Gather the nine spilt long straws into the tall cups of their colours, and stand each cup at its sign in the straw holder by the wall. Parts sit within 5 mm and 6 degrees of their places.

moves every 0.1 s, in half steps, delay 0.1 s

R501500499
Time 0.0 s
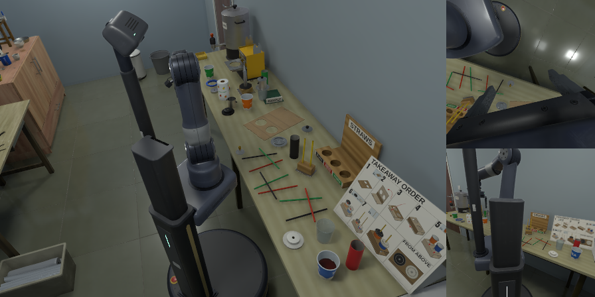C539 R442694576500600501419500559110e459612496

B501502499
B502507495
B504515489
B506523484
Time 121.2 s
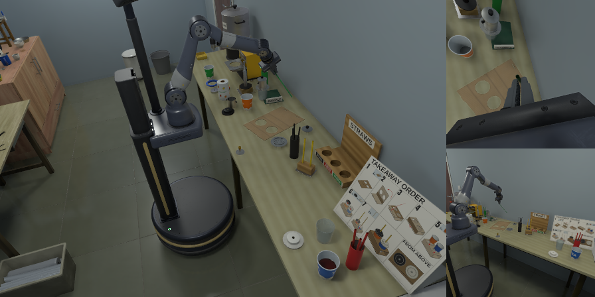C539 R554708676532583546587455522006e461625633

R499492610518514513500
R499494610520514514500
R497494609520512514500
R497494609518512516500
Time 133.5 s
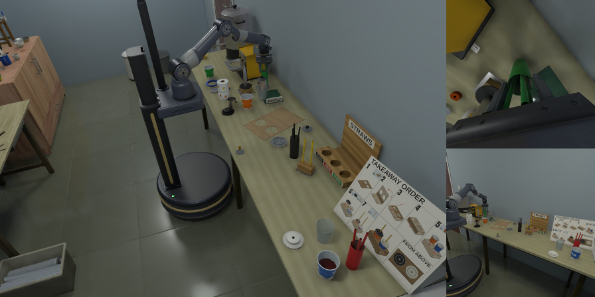C539 R548758772501600500597499476050e482660734

hold
hold
R499498499500500500497
R499498499500500500496
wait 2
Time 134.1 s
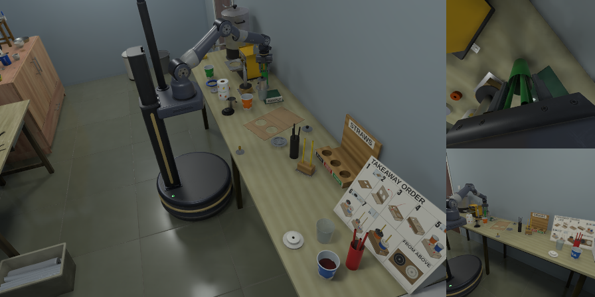C539 R548758772501600500597499476047e482661734

R499490499
R499476499
R499460499
R499450499
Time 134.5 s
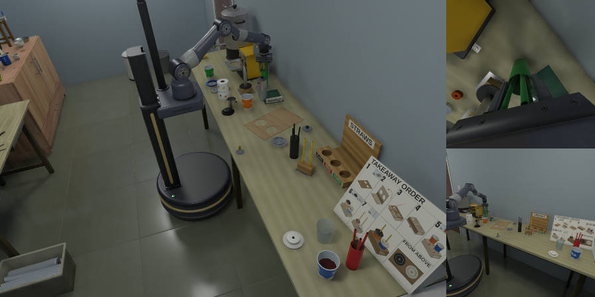C539 R548754772501600500597499476047e481658734

R500448497
R500456497
R499472499
hold
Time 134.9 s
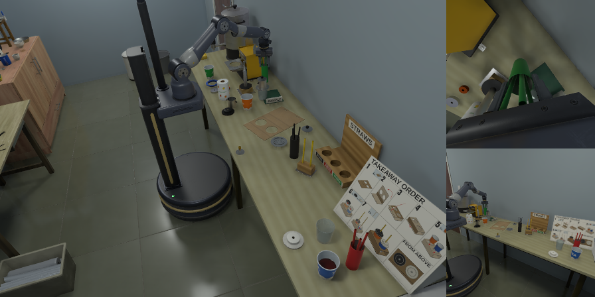C539 R548745772501600500597499476047e479655733

R499496499
hold
hold
R500490492
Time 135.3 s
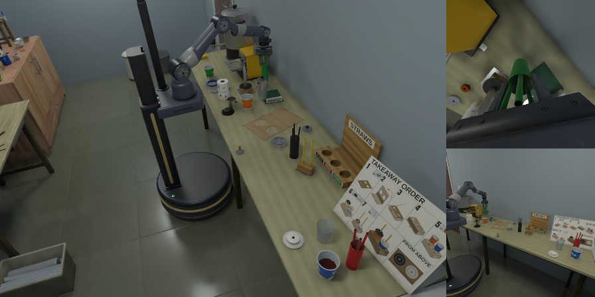C539 R548744772501600500597499476047e479654733

R504478484501500501500
R510464473
R515452463
R518440455499500501500
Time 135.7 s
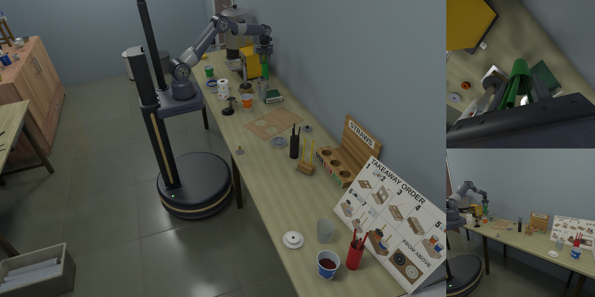C539 R550738768500600500597500476047e479652729

R520430449
R522424442500500500500
R522420437
R518422429
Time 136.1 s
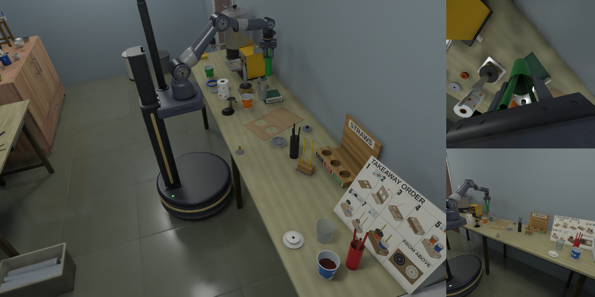C539 R554723756500600500597500476047e479647722

R511424422
R501434418
R495442412
R488448408500498500500
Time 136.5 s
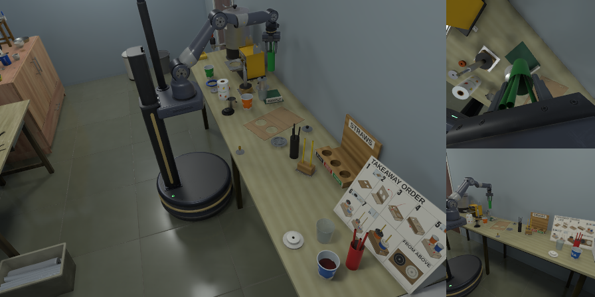C539 R556707739500600500597500476047e476640713

R483452405
R481452404
R481456406
R481460412
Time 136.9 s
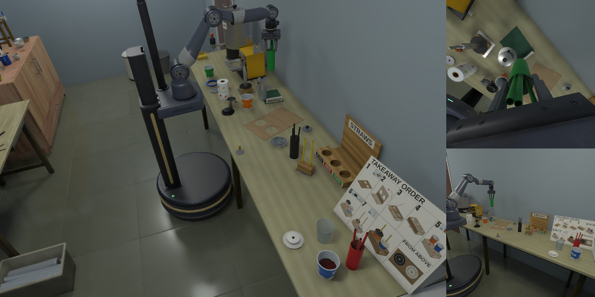C539 R553697718500600500597500477047e470632703

R481462418
R484466429
R486474446
R491482462500500500500
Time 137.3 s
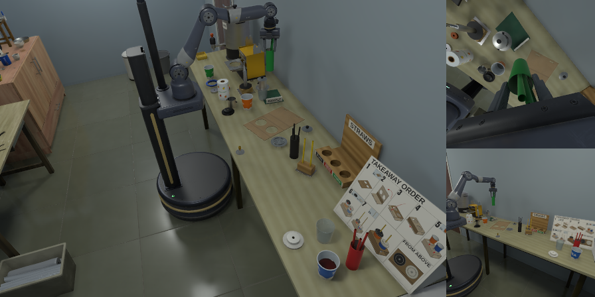C539 R550690702500600500597500477047e465629696

R493490476
R497494489
hold
hold
